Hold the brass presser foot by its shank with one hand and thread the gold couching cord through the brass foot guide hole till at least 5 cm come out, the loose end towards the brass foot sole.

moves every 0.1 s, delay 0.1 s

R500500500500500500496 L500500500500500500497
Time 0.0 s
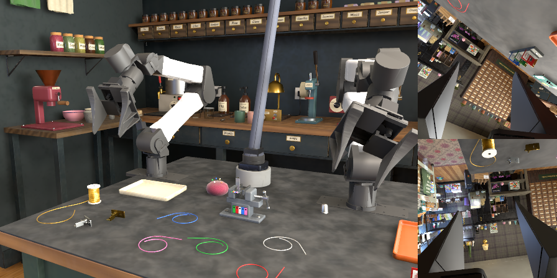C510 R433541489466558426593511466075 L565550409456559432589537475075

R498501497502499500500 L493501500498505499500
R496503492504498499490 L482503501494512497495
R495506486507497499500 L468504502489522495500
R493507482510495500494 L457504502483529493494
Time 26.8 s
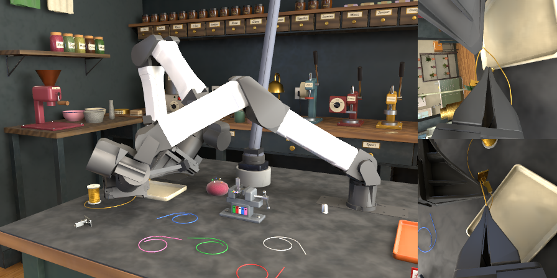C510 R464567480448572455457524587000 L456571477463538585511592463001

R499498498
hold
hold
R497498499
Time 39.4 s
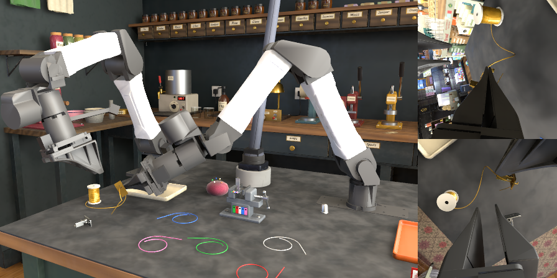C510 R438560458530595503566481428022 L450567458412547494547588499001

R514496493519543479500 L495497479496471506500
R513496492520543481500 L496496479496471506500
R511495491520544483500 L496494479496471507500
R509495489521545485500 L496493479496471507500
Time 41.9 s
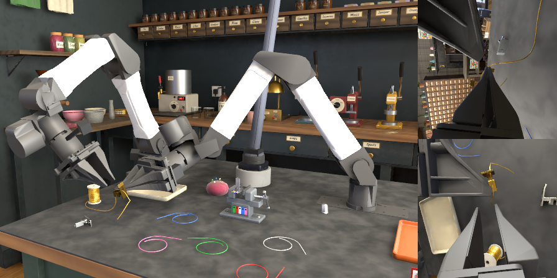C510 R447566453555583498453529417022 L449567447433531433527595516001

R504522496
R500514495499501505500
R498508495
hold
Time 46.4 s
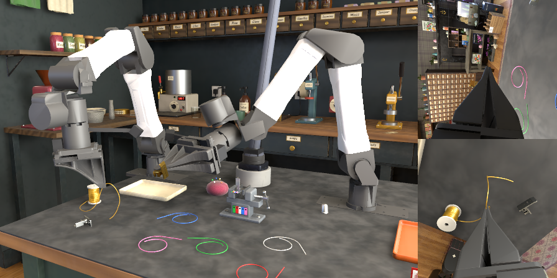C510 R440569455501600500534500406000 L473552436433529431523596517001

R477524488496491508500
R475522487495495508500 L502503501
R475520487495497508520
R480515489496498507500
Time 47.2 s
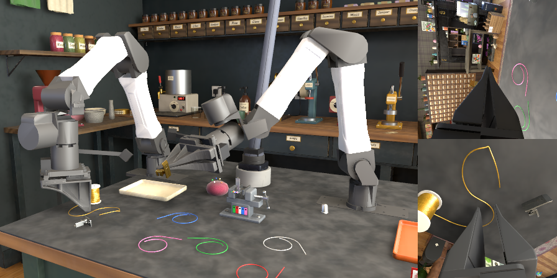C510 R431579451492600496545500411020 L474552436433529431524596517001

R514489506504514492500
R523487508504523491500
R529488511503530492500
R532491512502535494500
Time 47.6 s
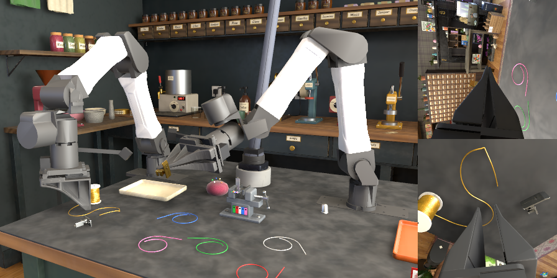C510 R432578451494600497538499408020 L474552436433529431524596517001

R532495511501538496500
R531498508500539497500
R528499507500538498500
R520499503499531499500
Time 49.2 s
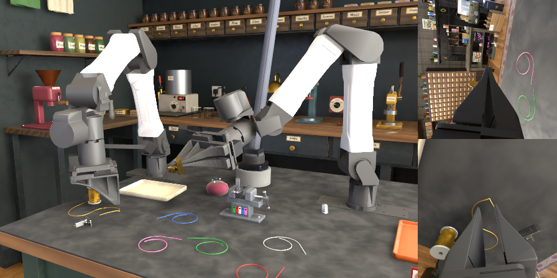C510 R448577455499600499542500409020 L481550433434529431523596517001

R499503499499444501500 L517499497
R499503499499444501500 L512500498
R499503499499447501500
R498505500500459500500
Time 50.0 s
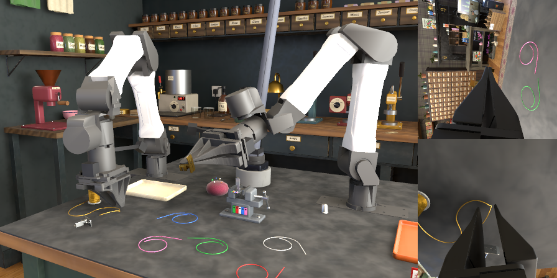C510 R448579455499600498595500469020 L487548431433529431524596517001

hold
R501503498501494499500
R502504497502491499500
R502505496503491499500
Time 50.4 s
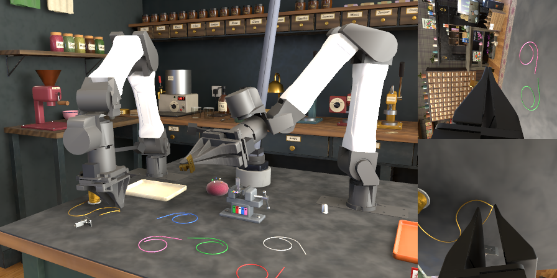C510 R448579455499600498596500473020 L487548431433529431524596517001

R501506496
R501508499
R501509500501497500480
R501508500
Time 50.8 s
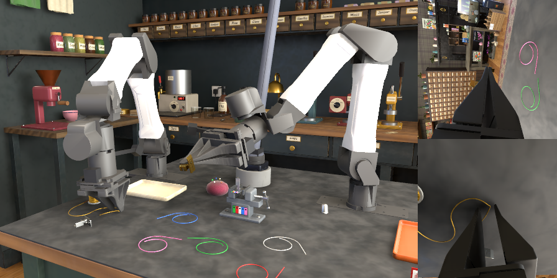C510 R448581454499600500598501479020 L487548431433529431524596517001

hold
hold
R506506499
R506500499500495496500
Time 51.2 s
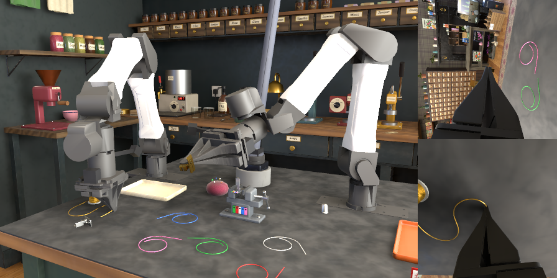C510 R447582454496600500598504480000 L487548431433529431524596517001

R506494499500489496500
R507493497500480496500
R505493496500472497500
R503495496501466498500
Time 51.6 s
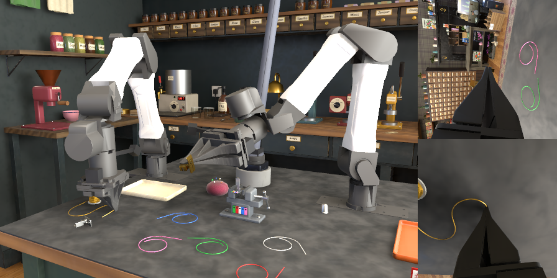C510 R448581454498600499599502486000 L487548431433529431524596517001

R501496495501462499500
R501497494501460499500
R501498493501459499500
R501499493501459499500
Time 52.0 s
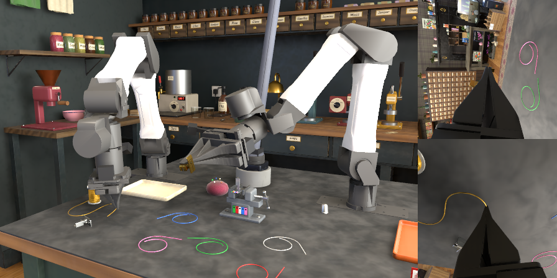C510 R449579452499600499599501517000 L487548431433529431524596517001

R502500492501458499500
R502500491501458499500
R504500490501458500500
R504500490501458500500
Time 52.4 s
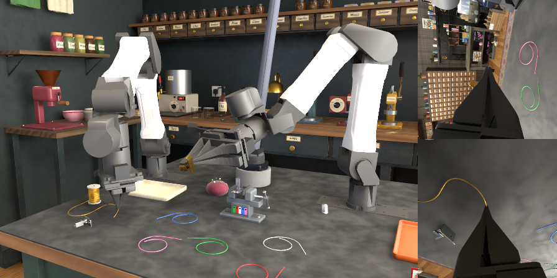C510 R449579450499600499586501551000 L487548431433529431524596517001

R505500490501459500500
R506500490501459500500
R507499490501459500500
R511500490501458500500
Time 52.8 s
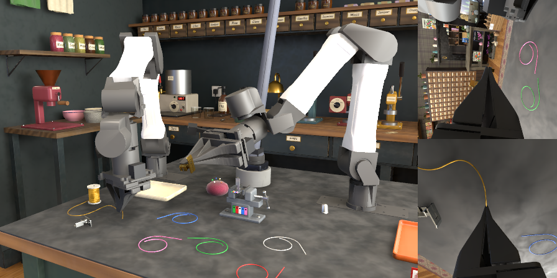C510 R451578446500600499558501581000 L487548431433529431524596517001

R514502490501459500500
R517506489501463499500
R518509489500469499500
R514509490500478499500
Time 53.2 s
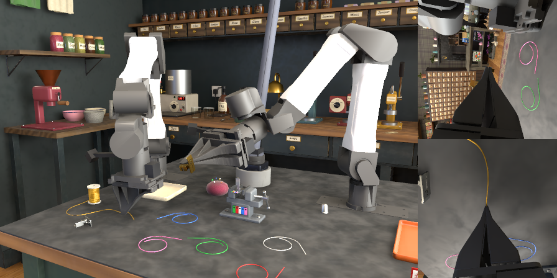C510 R456579444500600500526500597000 L487548431433529431524596517001

hold
hold
hold
hold
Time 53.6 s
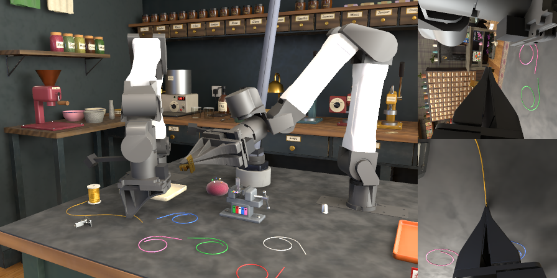C510 R458581443500600500513500599000 L487548431433529431524596517001

R502503496499498499515 L501502501
hold
hold
R502503489
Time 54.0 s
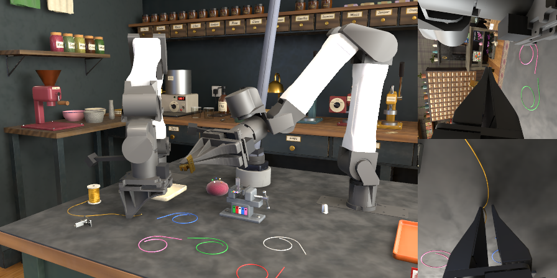C510 R458580445500600503513497599015 L487548431433529431524596517001

R502498489496498499504
R502489490
R501485489495504499500
R500487495497517500500
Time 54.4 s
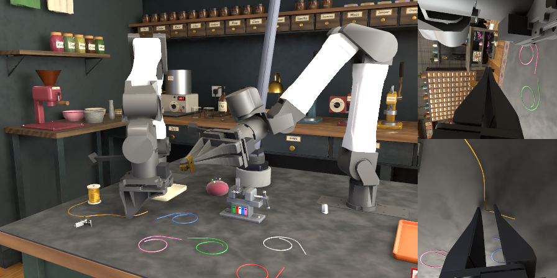C510 R458580444500600502512498599019 L487548431433529431524596517001

R499491500499534500500
R498495502500553500500
R498497503501567500500
R498497504501576500500
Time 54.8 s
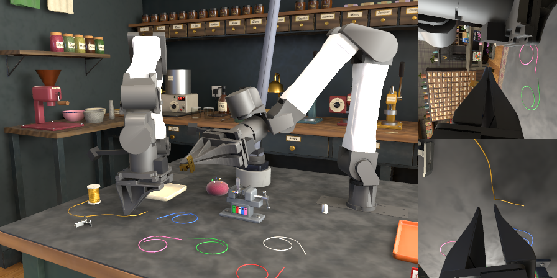C510 R458576441500600498531502595019 L487548431433529431524596517001

R499496506501580500500
R499497507502583500500
R499497508502584500500
R499498507502584500500
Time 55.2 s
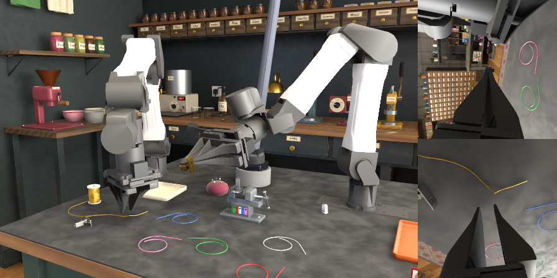C510 R456575440500600497584502555019 L487548431433529431524596517001

R500498506502584500500
R501499504501583500500
R501501502501583500500
R501502501500584500500
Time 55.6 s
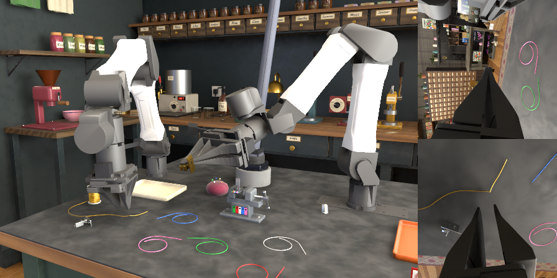C510 R455575442499600499598501483019 L487548431433529431524596517001

R500502499499584501500
R500503498498584501500
R500504496498582502500
R500504495498578502500
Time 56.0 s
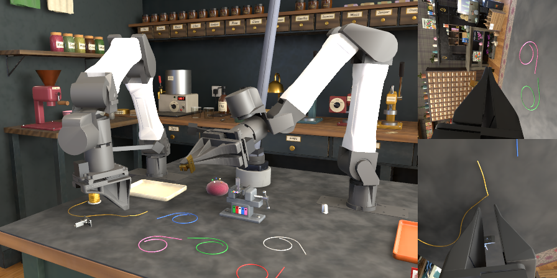C510 R454576444499600501561502421019 L487548431433529431524596517001

R499504493497569502500
R499503493497556502500
R498502492497541501500
hold
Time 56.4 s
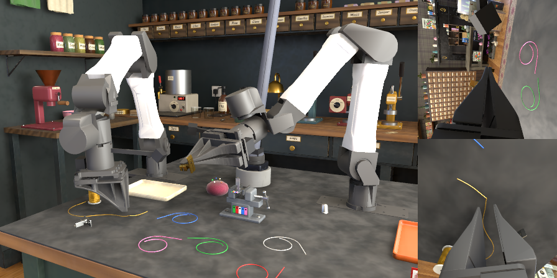C510 R455577446499600502500502400019 L487548431433529431524596517001

hold
hold
hold
R501501497499492501500
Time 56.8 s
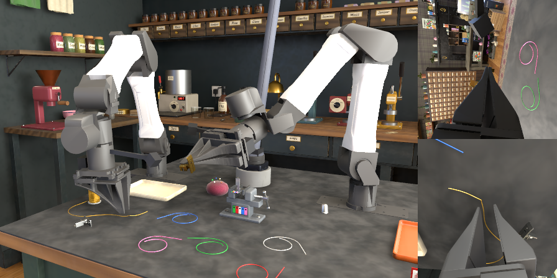C510 R455578444499600501480501402019 L487548431433529431524596517001

R503503498499482502500
R504504498498472502500
R504505499498465502500
R504505500498462502500
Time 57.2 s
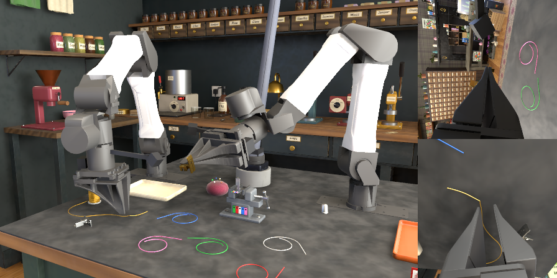C510 R455578444498600500488500401019 L487548431433529431524596517001

R503505500498460502500
R503505500498459502500
R502506500498461503500
R501507501499469502500
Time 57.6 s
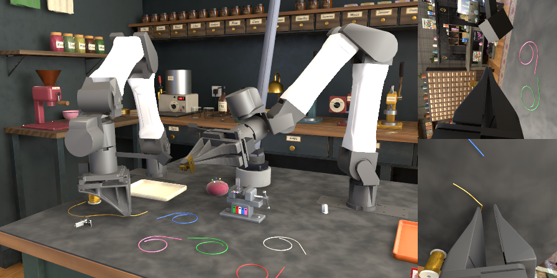C510 R457579444498600498522499402019 L487548431433529431524596517001

R500509502499479502500
R499510502
R498510501499493501481
R498508500
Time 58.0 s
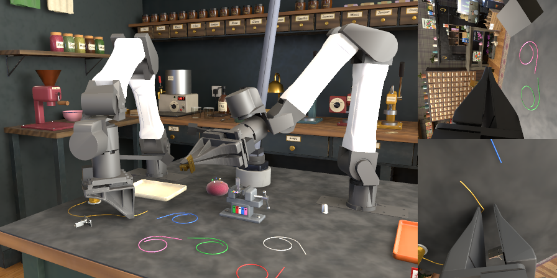C510 R458581444497600497545499411019 L487548431433529431524596517001

hold
hold
R501505494
R501500494498500499500
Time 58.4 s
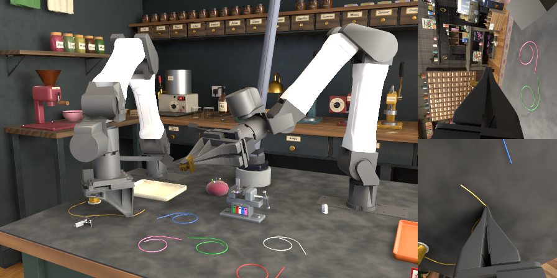C510 R457582446496600498547500412000 L487548431433529431524596517001

R502494495499500497500
R503490495502500493500
R503487497505501489500
R504487503507503487500 L496504502
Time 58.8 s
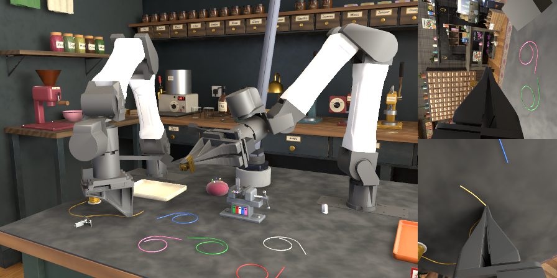C510 R457581444497600497547499412000 L487548431433529431524596517001

R504487508509507487500 L491506503500501498500
R504486511509512486500 L485507503500501497500
R503486511510517486500 L482506502
R502486511510520486500 L481506502
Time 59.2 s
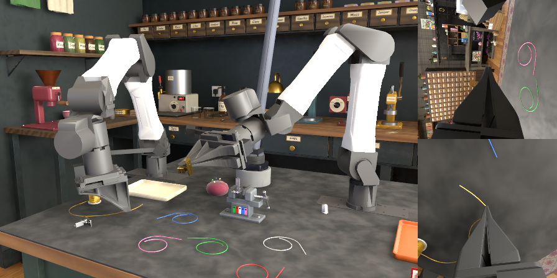C510 R457577444508600501542498409000 L485550432433530432525595517001

R501487511510522486500 L481507501500500498500
R500488511510523486500 L480506500
R500488512509524486500 L479505498
R499489511509525487500 L479506497499499498500
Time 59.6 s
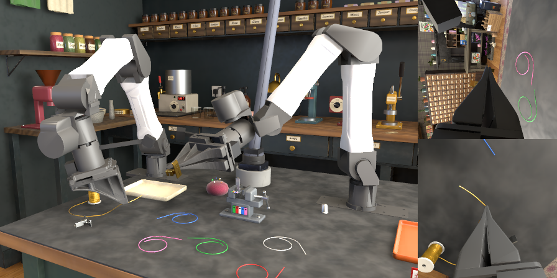C510 R455574446520598506525501403000 L479551433433531433527595517001

R499491511508525487500 L480507497
R499491509508525488500 L480507498
R499492507507525488500 L481508499
R499492505507525488500 L480509501
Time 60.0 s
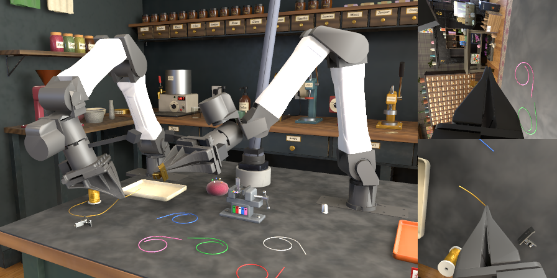C510 R453572450532594508503507400000 L472553432434532432528595517001

R498492503506526488500 L480509502
R498493500506526488500 L481510505500499500500
R499493498505526489500 L481511508
R500493496504526489500 L482514512
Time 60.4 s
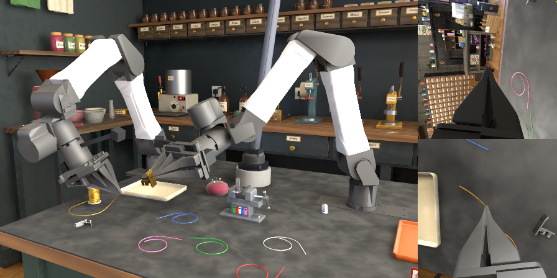C510 R452571452543590505481515403000 L466557433434533433530594517001

R501492495504526490500 L484517515
R502491494503525491500 L487518516
R503491492502522492500 L489516516
R503492492501518494500 L492511513
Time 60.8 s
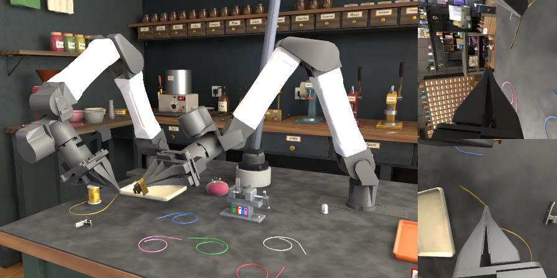C510 R451569452551586499461522411000 L461563438434534433532593516001

R502494492500514495500 L494506509
hold
hold
L498496499
